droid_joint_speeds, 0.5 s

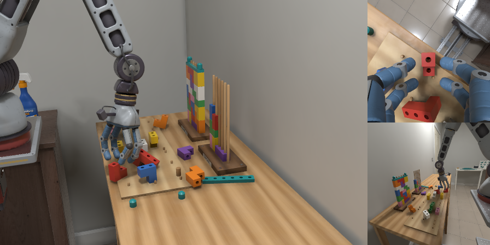R joints 21 28 131 -24 32 -125, 586 -182 910, -21 -15 -97, -59 81 0, 36, tips 18 -27 146, 18 25 146, -18 26 146, -18 -25 146. Torso joints 453. Camera 498 -1220 1386, 24 91 -35, 96 -27 -4

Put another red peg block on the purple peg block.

[0.03, 0.13, 0.02, -0.13, -0.13, 0.12, 0.72, 0.000, 0.002, -0.001, 0.000, 0.004, 0.000, 0.000, 0.002, 0.002, 0.000, -0.003, 0.000, 0.000]
